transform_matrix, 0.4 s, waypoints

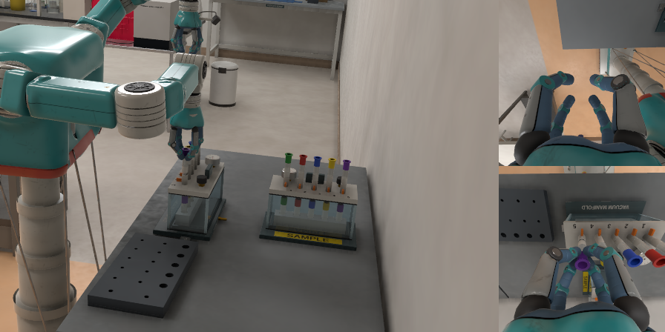R 396 -98 1022, 0 1 -100, 78 63 0, 9, tips 0 -10 122, 11 0 123, 0 11 123, -10 0 123. L 321 439 1169, -1 0 -100, 62 -78 0, 36, tips 0 25 123, 25 0 123, 0 -25 123, -25 0 123. Base. Camera 564 -1541 1555, -1 93 -36, 100 4 8
right matrix: -0.632 0.775 -0.002 0.396 0.775 0.632 0.008 -0.098 0.008 0.004 -1.000 1.022; gripper: 0.009; thumb: 0.000 -0.010 0.122; index: 0.011 0.000 0.123; middle: 0.000 0.011 0.123; ring: -0.010 0.000 0.123
left matrix: 0.784 0.621 -0.007 0.321 0.621 -0.784 -0.002 0.439 -0.007 -0.003 -1.000 1.169; gripper: 0.036; thumb: 0.000 0.025 0.123; index: 0.025 0.000 0.123; middle: 0.000 -0.025 0.123; ring: -0.025 0.000 0.123
base: 0.000 0.000 0.000

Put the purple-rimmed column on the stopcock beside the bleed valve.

right matrix: -0.632 0.775 -0.003 0.396 0.775 0.632 0.009 -0.098 0.009 0.004 -1.000 1.011; gripper: 0.000; thumb: 0.000 0.009 0.110; index: -0.019 0.001 0.098; middle: 0.000 -0.018 0.100; ring: 0.018 0.001 0.101
left index: 0.024 0.000 0.123; ring: -0.024 0.000 0.123
